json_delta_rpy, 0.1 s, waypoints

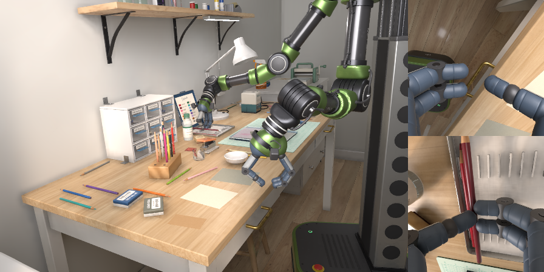R 664 -194 767, 8 23 -97, -32 -91 -24, 0, tips 0 -8 129, 12 7 131, -12 7 131. L 350 542 817, 0 0 -100, 100 9 0, 17, tips 0 18 129, 12 -16 130, -12 -16 130. Base. Camera 348 1323 1188, 20 -94 -28, -98 -19 -6

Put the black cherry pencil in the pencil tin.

{"right": {"position": {"x": -1.7, "y": 0.5, "z": -12.5}, "rotation": {"roll": -0.5, "pitch": -0.1, "yaw": 0.1}, "thumb": {"thumb_x": 0.0, "thumb_y": 13.8, "thumb_z": -9.4}, "index": {"index_x": 0.0, "index_y": -12.6, "index_z": -8.1}, "middle": {"middle_x": 0.0, "middle_y": -14.7, "middle_z": -10.0}}, "left": {"position": {"x": 0.0, "y": 0.5, "z": -0.3}, "rotation": {"roll": -0.2, "pitch": -0.2, "yaw": -0.1}, "thumb": {"thumb_x": 0.0, "thumb_y": -0.9, "thumb_z": -1.2}, "index": {"index_x": 0.0, "index_y": 0.6, "index_z": -0.8}, "middle": {"middle_x": 0.0, "middle_y": 0.6, "middle_z": -0.7}}, "base": {"forward": 0.0, "left": 0.6, "turn_left": 0.0}}
